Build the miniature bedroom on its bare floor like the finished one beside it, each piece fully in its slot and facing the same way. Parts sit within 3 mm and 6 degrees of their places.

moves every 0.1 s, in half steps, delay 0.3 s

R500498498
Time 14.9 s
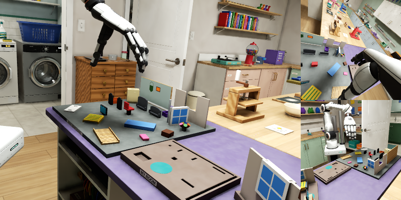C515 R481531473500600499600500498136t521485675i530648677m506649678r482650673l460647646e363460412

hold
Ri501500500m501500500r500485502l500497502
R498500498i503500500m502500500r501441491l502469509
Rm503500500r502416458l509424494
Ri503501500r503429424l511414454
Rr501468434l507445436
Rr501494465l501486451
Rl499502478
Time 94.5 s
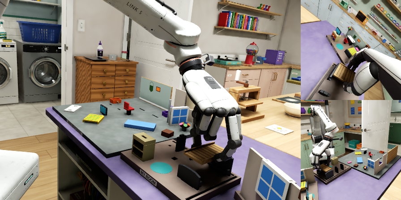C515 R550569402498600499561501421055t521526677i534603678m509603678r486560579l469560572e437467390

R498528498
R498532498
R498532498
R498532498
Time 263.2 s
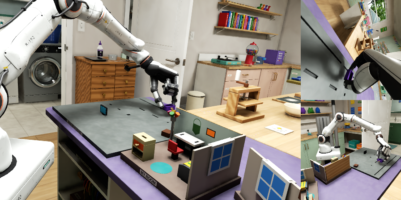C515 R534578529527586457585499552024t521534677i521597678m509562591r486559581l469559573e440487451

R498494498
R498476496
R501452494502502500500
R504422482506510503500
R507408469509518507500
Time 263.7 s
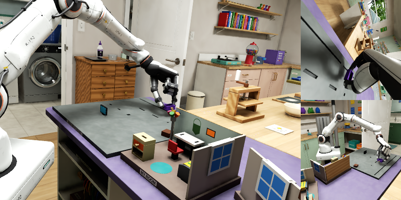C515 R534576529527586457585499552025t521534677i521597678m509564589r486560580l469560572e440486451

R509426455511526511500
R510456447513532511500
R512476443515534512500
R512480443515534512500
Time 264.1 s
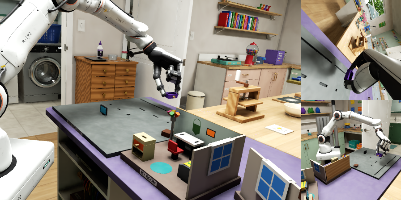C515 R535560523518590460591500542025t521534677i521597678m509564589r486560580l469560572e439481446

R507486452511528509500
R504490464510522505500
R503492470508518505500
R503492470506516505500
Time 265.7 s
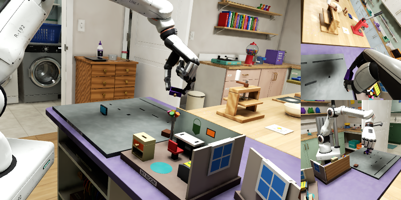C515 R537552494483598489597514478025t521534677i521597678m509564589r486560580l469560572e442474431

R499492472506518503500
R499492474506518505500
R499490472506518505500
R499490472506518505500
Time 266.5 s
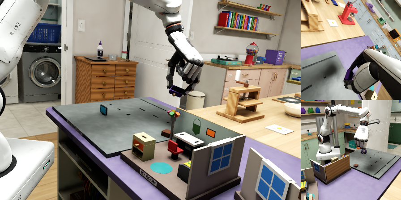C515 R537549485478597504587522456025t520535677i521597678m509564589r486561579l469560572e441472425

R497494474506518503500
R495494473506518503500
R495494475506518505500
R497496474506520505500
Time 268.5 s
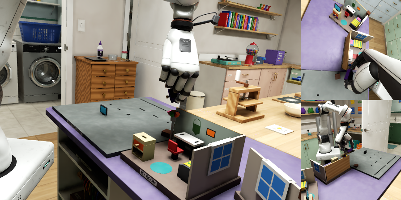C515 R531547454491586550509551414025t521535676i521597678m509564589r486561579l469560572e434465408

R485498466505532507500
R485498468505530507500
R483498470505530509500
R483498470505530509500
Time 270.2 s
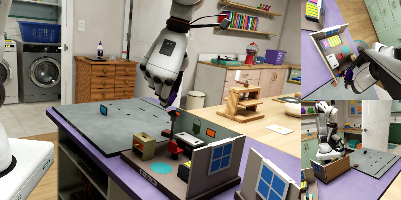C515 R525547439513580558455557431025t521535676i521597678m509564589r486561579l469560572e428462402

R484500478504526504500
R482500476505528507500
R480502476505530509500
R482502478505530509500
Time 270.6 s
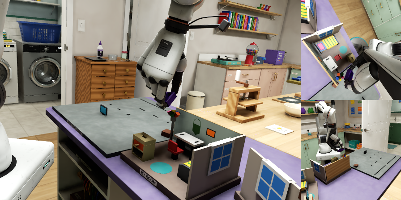C515 R523547436519579558444557440025t521535676i521597678m509564589r486561579l469560572e425461400

R480504478505530511500
R480504478505530511500
R480504478505530511500
R480506480505528509500
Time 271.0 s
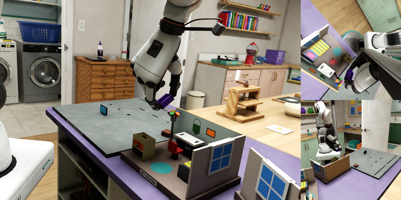C515 R520547431527579556428555457025t521535676i521597678m509564589r486561579l469560572e422461399

R480508480507530511500
R480508480507532511500
R480508482505532511500
R478510484505530513500
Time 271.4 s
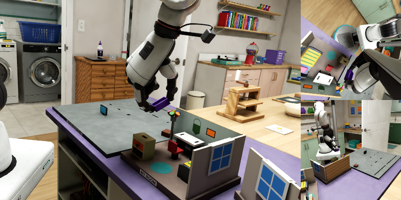C515 R516549426534578552417551478025t521535676i521597678m509564589r486561579l469560572e419460397

R478512484507530513500
R480514484507532513500
R478514484507534513500
R477514486507532513500
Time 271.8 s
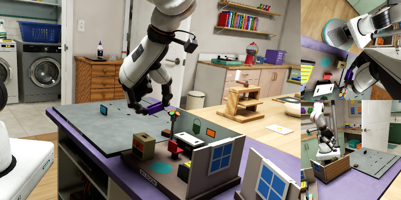C515 R512552422539579547410544501025t521535676i521597678m509564589r486561579l469560572e415460396

R477514486509532513500
R479516486509532513500
R479516488509534513500
R479516492508534515500
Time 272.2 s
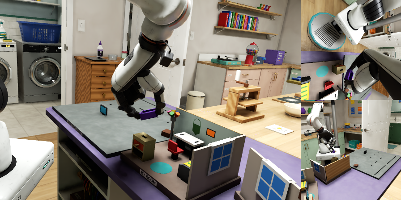C515 R507555419543581540410534526025t521535676i521597678m509564589r486561579l469560572e412460396

R477516490508534515500
R479516492510532515500
R479516492510532515500
R481520492510532515500
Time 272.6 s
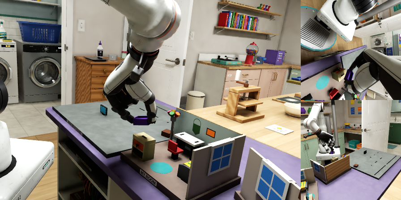C515 R503559416543583534417522551025t521535676i521597678m509564589r486561579l469560572e409459396

R479534494511532513500
R481548494511528511500
R486564495509520509500
R490570495506514505500
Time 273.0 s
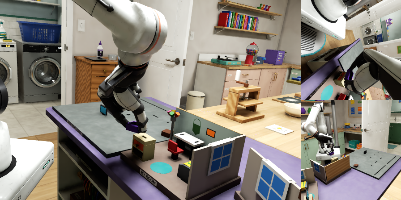C515 R499565415542585531431508571025t521535676i521597678m509564589r486561579l469560572e408459396

R494560497502508502500
R496542500
R498524500
R498512500
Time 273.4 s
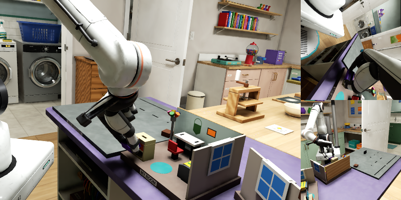C515 R497579414541586530439501580025t521535676i521597678m509564589r486561579l469560572e414460394

hold
R500500498
hold
R500500500
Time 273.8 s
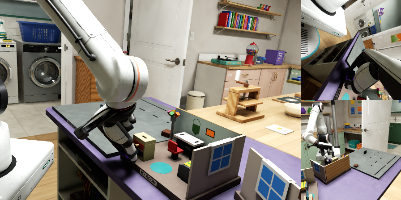C515 R496582414541586530439501580025t521535676i521597678m509564589r486561579l469560572e416460394

hold
hold
hold
hold
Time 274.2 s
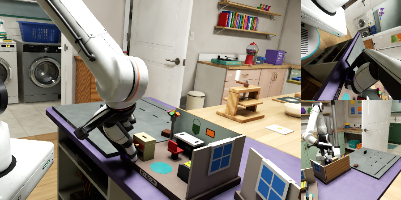C515 R496582414542586530439502579025t521535676i521597678m509564589r486561579l469560572e416460394

hold
hold
hold
R504498502491500513500
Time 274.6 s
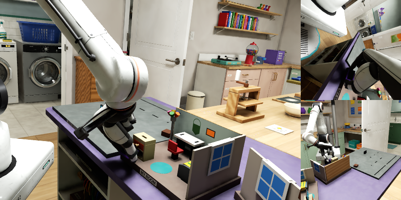C515 R496582414542586530439502579025t521535676i521597678m509564589r486561579l469560572e416460394

R508498505483502526500
R509498507481500532500
R506500503488500523500
R502498500495500510500
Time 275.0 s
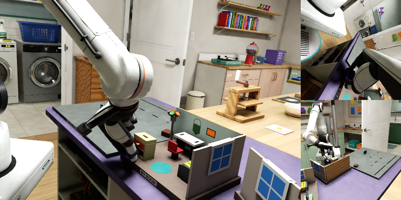C515 R497582414533591524440501580025t521535676i521597678m509564589r486561579l469560572e419460394

hold
hold
hold
hold
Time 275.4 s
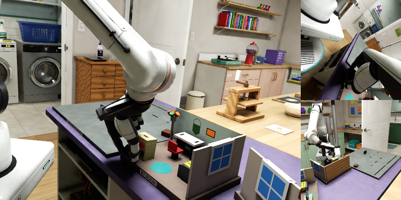C515 R497582414523596518439499580025t521535676i521597678m509564589r486561579l469560572e423461394

R500500500
hold
hold
R498500500
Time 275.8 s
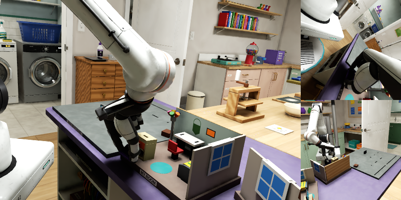C515 R497583414523595519439499580025t521535676i521597678m509564589r486561579l469560572e423461394

hold
hold
hold
R496498498500500498500
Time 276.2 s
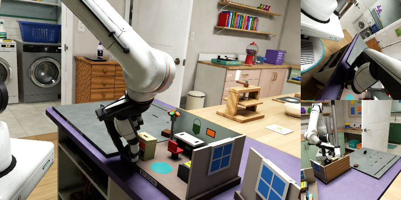C515 R497583415523595519439499580025t521535676i521597678m509564589r486561579l469560572e423461394

R493498493502500496500
R487496491505498494500
R485494488505496492500
R481492486505494492500
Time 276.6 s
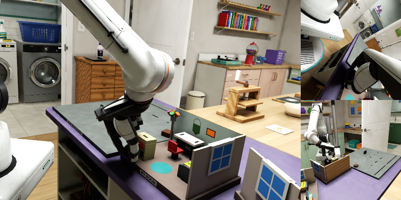C515 R496583414525595519439500580025t521535676i521597678m509564589r486561579l469560572e422461394

R481492486505492494500
R485492486504492496500
R491494491504494498500
R494496495
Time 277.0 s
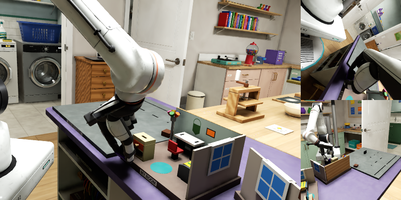C515 R493581411529592525435500576025t521535676i521597678m509564589r486561579l469560572e418460394

R498500498500500500500
hold
hold
R500476500
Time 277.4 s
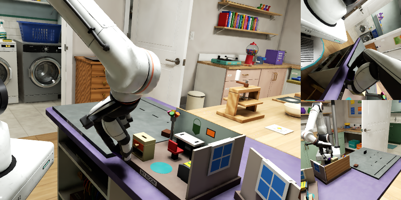C515 R492580410530592527434499575025t521535676i521597678m509564589r486561579l469560572e418460394

R500452502500498498500
R504428504499492492500
R507420509499486486500
R509442509502484484500
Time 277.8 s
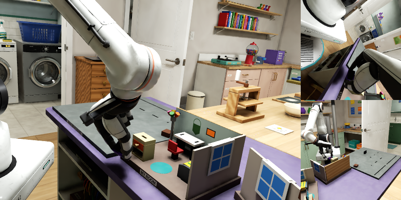C515 R492575411530591527434500575025t521535676i521597678m509564589r486561579l469560572e414460394

R507476509504484484500
R509492509503484486500
R507494509501486486500
R507496507501486486500
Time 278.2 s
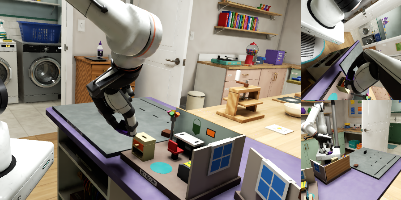C515 R494563413537587531426508567025t521535676i521597678m509564589r486561579l469560572e407459396

R505498507503486486500
R507500507503486486500
R507500509503486486500
R507500509503486486500
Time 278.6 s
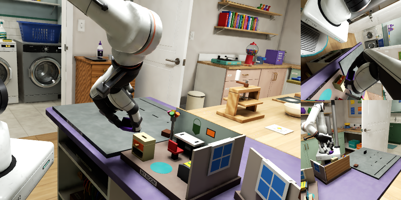C515 R496562415542583537421514559025t521535676i521597678m509564589r486561579l469560572e406459397

R507500507503486486500
R505498507503486486500
R505498509503486486500
R505500509503484486500
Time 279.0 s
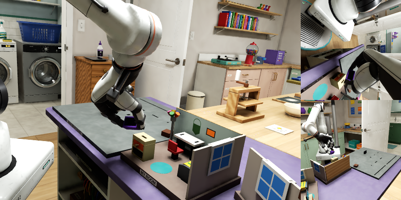C515 R498562417546577544416522551025t521535676i521597678m509564589r486561579l469560572e406459397

R507500507503484486500
R507498507503486486500
R505498509503486486500
R505498509503486486500
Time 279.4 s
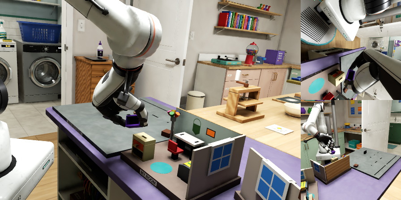C515 R500562420549571551414529541025t521535676i521597678m509564589r486561579l469560572e407459396

R505498509503486486500
R505498509503484486500
R505498509503484486500
R505498509503486486500
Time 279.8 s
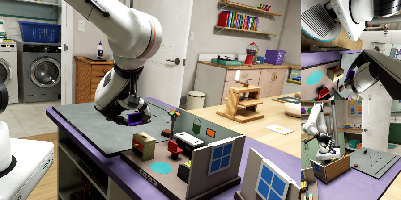C515 R501561422550564558413538533025t521535676i521597678m509564589r486561579l469560572e407459396

R503498508504486484500
R503498508502486484500
R503496508501486486500
R503496510503484486500
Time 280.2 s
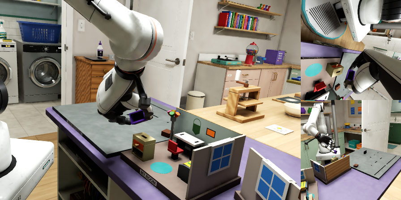C515 R502561425549557566415546523025t521535676i521597678m509564589r486561579l469560572e408459396

R503498510503484486500
R503498510503486486500
R503496508501486486500
R503496508501484486500
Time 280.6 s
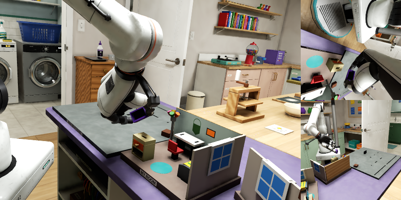C515 R503560427547550573418555515025t521535676i521597678m509564589r486561579l469560572e408459396

R503496508501484486500
R501498508503486486500
R501496510503486486500
R501496510501486486500
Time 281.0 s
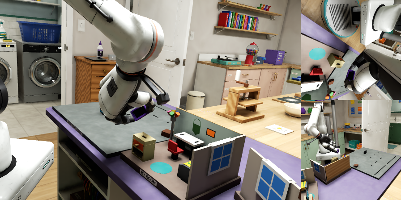C515 R504559430543545579423563506025t521535676i521597678m509564589r486561579l469560572e409459396

R501496508501486486500
R501496508503486486500
R501498510504484484500
R501496514502480480500
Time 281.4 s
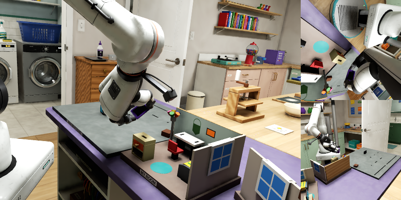C515 R504558432538539584430571499025t521535676i521597678m509564589r486561579l469560572e409459396

R498494516502476476500
R498494516502474476500
R499494514502476478500
R501494512500480482500
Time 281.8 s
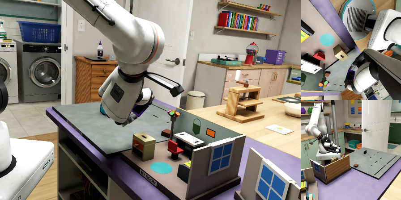C515 R503557436530532590442581491025t521535676i521597678m509564589r486561579l469560572e409459396

R499496510500482484500
R497496510498484484500
R497496508497486486500
R497496508497486488500
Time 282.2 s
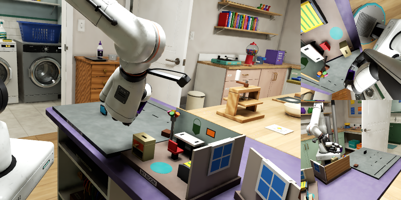C515 R503556439519528594457588482025t521535676i521597678m509564589r486561579l469560572e410459396

R499496506499488488500
R497496506499490488500
R498496504497490490500
R498496504497490490500
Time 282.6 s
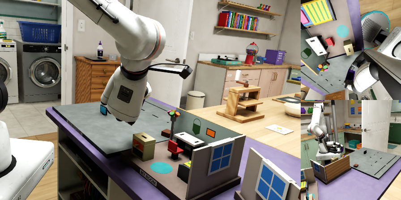C515 R502555441511528595468592477025t521535676i521597678m509564589r486561579l469560572e409459396

R498498504499492490500
R496498504499492492500
R498498504499492492500
R498498504501492492500
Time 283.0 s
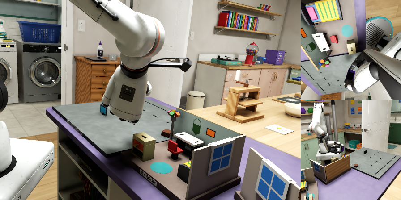C515 R501555442506528596478594474025t521535676i521597678m509564589r486561579l469560572e407459396

R498498502501494492500
R498498500501496494500
hold
R498500500
